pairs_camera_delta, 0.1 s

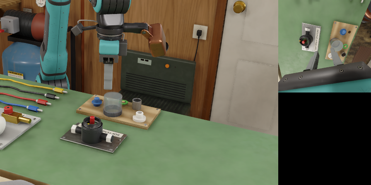R -82 -30 1080, -6 91 42, -5 -42 91, 39. Camera 566, 6 -91 -42

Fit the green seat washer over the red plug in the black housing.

position x=+26 y=-26 z=+63 rotation rx=+0.9 ry=-6.3 rz=-3.0
